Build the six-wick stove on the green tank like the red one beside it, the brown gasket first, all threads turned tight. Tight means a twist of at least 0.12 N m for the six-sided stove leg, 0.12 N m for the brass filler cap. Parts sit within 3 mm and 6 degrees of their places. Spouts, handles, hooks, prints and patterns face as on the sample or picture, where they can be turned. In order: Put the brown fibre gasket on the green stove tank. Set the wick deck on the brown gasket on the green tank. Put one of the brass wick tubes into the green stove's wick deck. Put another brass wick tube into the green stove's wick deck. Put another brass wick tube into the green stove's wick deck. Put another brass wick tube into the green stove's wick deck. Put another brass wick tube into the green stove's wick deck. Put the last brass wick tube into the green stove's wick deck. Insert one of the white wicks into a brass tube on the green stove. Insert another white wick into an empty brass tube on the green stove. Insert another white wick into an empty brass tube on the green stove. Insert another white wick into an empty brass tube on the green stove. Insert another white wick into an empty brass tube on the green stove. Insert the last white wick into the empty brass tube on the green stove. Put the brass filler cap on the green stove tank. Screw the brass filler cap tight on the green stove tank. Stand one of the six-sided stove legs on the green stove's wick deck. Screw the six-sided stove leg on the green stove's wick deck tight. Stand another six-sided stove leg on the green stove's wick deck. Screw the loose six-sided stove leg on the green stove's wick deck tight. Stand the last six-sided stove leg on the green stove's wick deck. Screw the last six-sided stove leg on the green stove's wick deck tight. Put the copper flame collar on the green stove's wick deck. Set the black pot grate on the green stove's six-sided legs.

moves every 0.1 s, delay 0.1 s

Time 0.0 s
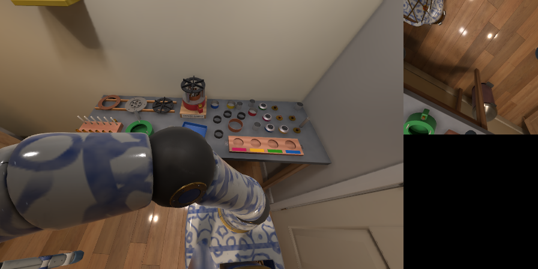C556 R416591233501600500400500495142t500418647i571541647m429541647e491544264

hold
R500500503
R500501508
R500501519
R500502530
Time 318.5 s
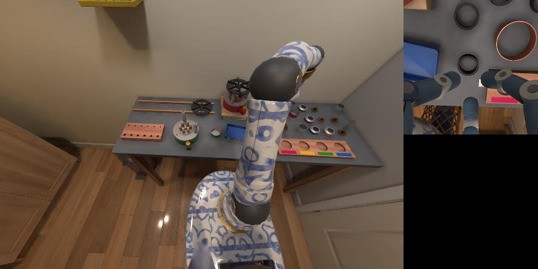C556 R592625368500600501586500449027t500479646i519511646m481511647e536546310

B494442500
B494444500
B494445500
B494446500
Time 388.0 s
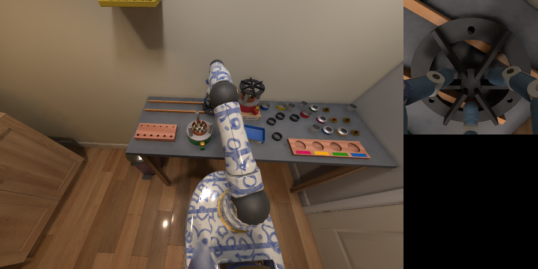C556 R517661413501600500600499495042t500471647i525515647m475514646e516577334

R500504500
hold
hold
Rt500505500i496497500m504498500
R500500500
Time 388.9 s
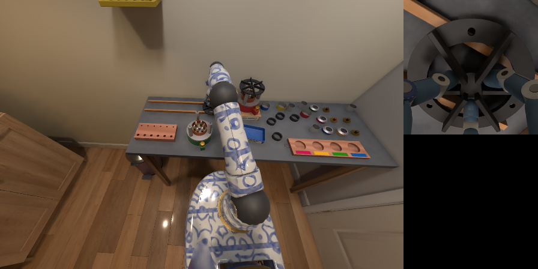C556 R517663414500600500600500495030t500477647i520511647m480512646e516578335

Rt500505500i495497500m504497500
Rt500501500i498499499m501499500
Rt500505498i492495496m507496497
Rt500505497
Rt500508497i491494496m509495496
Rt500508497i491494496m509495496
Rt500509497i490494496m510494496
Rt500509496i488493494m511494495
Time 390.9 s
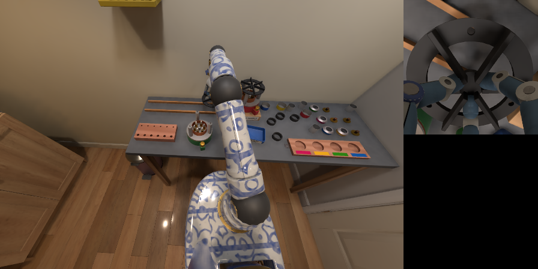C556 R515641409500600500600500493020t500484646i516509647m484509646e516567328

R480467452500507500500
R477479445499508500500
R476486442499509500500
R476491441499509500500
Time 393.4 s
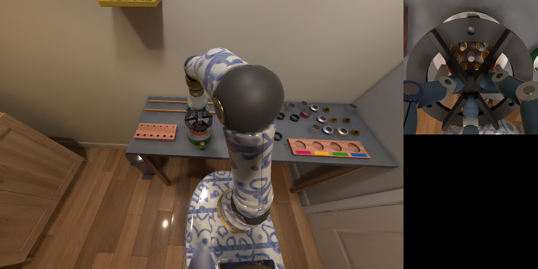C556 R494630359503600500595497468020t500484646i516509647m484509646e515537286

hold
R501495499
R501492499
R500490500
R500491500
R500494500
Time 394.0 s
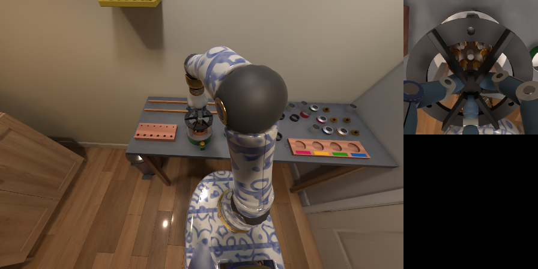C556 R494627359503600500595497468020t500484646i516509647m484509646e516537285

hold
R500498500
hold
hold
R500500501
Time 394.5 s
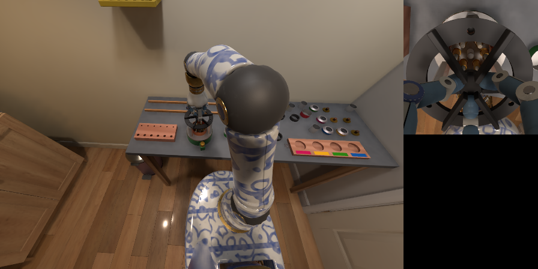C556 R494626359503600500595497468020t500484646i516509647m484509646e516537285

R501502502
R501504502500499499500
R501504502
R500504501
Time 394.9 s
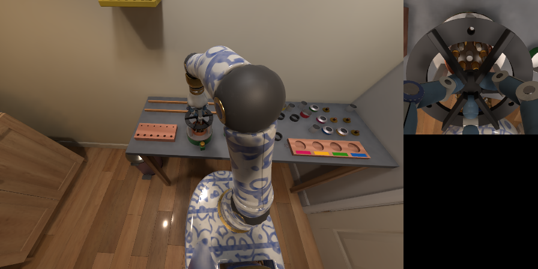C556 R495628360504600500595496469020t500484646i516509647m484509646e515537286

R501504501
R501504500
R500504500
R500504500
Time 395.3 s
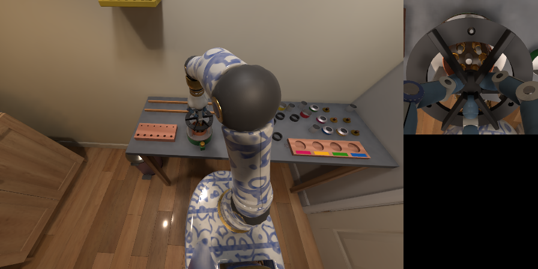C556 R495630360504600500595496469020t500484646i516509647m483509646e515538287

R500504500
R500504500
R500504500
hold
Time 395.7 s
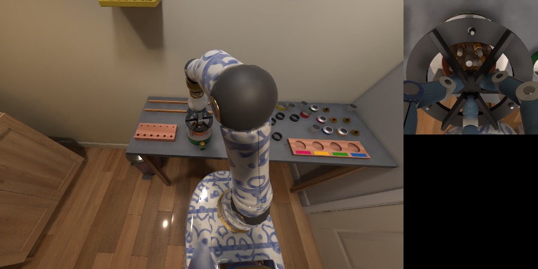C556 R495633360504600500595496469020t500484646i516510647m483509646e514538287

R500498500
hold
hold
hold
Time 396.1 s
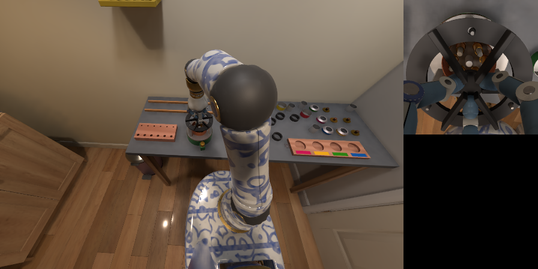C556 R495633360504600500595496469020t500484646i516509647m483509646e514538288

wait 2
R500500500
Rt500509495i485491490m515491491
Rt500497499i499499497m502499497
Rt500489501i508504500m493504500
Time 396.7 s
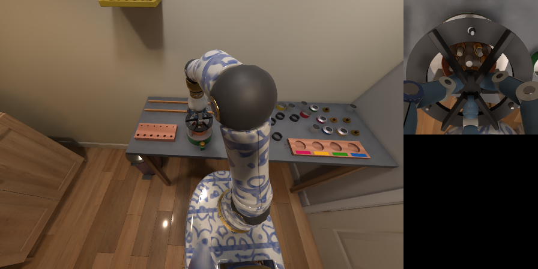C556 R495633360504600500595496469020t500484645i516509647m483509646e514538288

Rt500488501i509505500m492505500
Rt500489502i510505502m491506502
Rt500496501i505502501m496503501
Ri501500500
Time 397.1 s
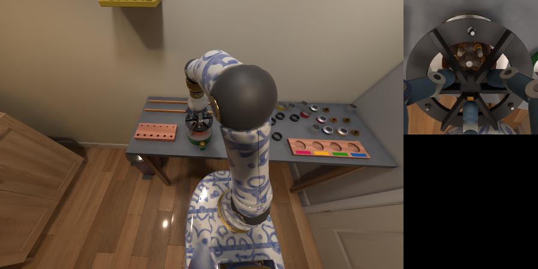C556 R495633360504600500595496469041t500471647i524514647m476514646e514538288

R500499499t500501500m501500500
R500496500t500501500
R500491500
R501482500
R501474500
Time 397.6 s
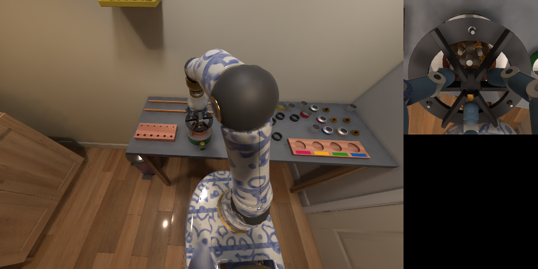C556 R495631360504600500595496469040t500472647i524514646m476514647e514538287

R500465503
R498460507t500499500i501501500m499500500
R498458512
R497461516
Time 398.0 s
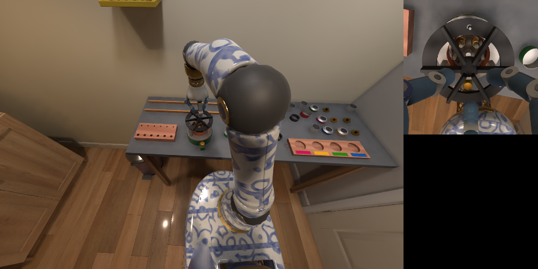C556 R495617361504600501595496469040t500472647i524514646m476514647e516537285

R497468517
R497476516
R498484511
R499490507
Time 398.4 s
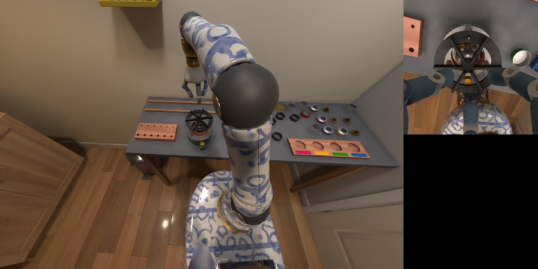C556 R493603368504600500595496469042t500471647i525515646m475514647e514539289

hold
hold
hold
hold
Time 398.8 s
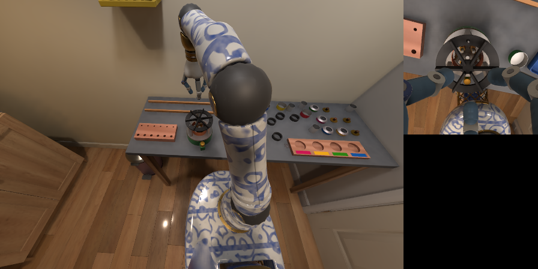C556 R493601370504600500595496469042t500471647i525515646m475514647e513540291

hold
hold
hold
hold
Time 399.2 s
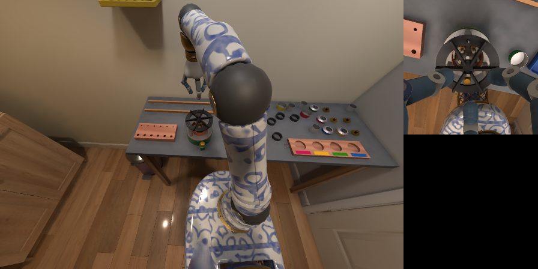C556 R493601370504600500595496469042t500471647i525515646m475514647e513539291

hold
hold
hold
hold
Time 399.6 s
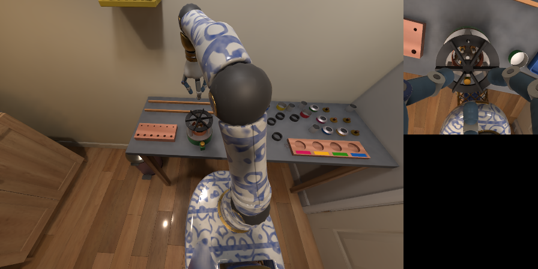C556 R493601370504600500595496469042t500471647i525515646m475514647e513539291

done
